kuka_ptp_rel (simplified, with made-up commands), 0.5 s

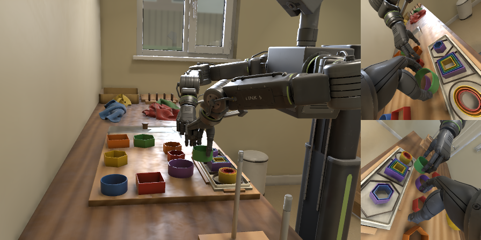R joints 78 30 -89 106 79 -51 -1, 457 32 91, 0 0 -100, 23 97 0, 65, tips 13 1 104, 20 78 105, 5 79 105, -8 34 55, -18 33 50. L joints 92 65 -103 116 104 -45 -32, 445 172 103, 1 0 -100, -27 96 -1, 55, tips 12 -6 105, 20 -74 105, 6 -73 105, -8 -36 47, -18 -35 43. Torso joints 729. Base. Camera 654 1009 388, -16 -96 -22, -99 15 4

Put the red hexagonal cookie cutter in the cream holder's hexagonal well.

R: PTP_REL {A1 -0.30, A2 -3.61, A3 0.20, A4 -6.88, A5 0.54, A6 0.29, A7 -0.72}
R: GRIP(65.2)
L: PTP_REL {A1 -1.63, A2 11.26, A3 -0.54, A4 7.27, A5 -0.55, A6 -0.85, A7 -4.72}
L: GRIP(40.1)
